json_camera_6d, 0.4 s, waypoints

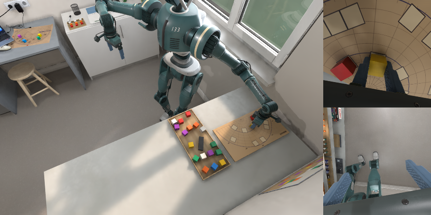R -285 -348 1072, 3 55 83, -71 -57 40, 110. L 611 115 1116, 4 55 83, -67 63 -39, 29. Base. Camera 1050, -3 -55 -83
{"right": {"position": [-0.285, -0.348, 1.072], "rotation": [-0.699, 0.609, -0.375, -0.715, -0.570, 0.405], "gripper": 0.110}, "left": {"position": [0.611, 0.115, 1.116], "rotation": [0.741, 0.546, -0.392, -0.671, 0.631, -0.390], "gripper": 0.029}, "base": [0.000, 0.000, 0.000]}

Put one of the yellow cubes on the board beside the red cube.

{"right": {"position": [-0.285, -0.348, 1.072], "rotation": [-0.699, 0.609, -0.375, -0.715, -0.570, 0.405], "gripper": 0.110}, "left": {"position": [0.610, 0.116, 1.119], "rotation": [0.741, 0.548, -0.389, -0.671, 0.628, -0.393], "gripper": 0.042}, "base": [0.000, 0.000, 0.000]}
